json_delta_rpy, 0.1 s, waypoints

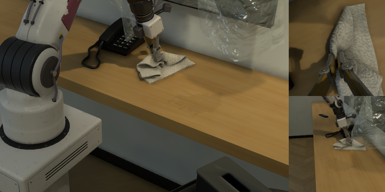R 668 52 788, 33 -9 -94, -26 -97 0, 4. Camera -637 -726 1587, 71 45 -54, 55 -84 3

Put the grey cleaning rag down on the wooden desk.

{"arm": {"position": {"x": -0.1, "y": -0.4, "z": 0.1}, "grip": 0.31}}
